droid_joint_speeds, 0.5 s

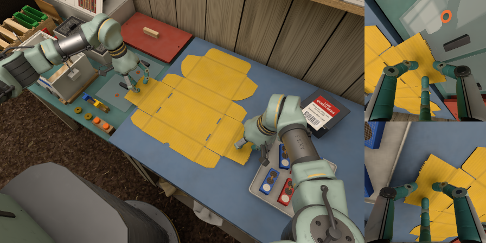R joints 85 33 -102 69 -104 82 98, 600 -217 828, 0 17 -99, -4 98 17, 35, tips 0 -27 147, 22 12 147, -21 12 147. L joints 64 38 -62 74 -132 104 89, 583 240 829, 1 -28 -96, -4 96 -28, 35, tips 0 27 147, 22 -13 147, -22 -12 147. Torso joints 344. Base. Camera 265 -237 1524, 35 31 -88, 58 -81 -5

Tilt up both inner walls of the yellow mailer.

[-0.10, 0.15, 0.24, -0.07, 0.34, -0.01, -0.33, 0.86, 0.000, 0.003, -0.001, 0.000, 0.000, 0.000, 0.000, 0.000, 0.000, -0.04, 0.06, 0.16, 0.00, 0.20, -0.01, -0.09, 0.85, 0.000, -0.004, -0.001, 0.000, 0.000, 0.000, 0.000, 0.000, 0.000, 0.000, 0.000, 0.000, 0.000]
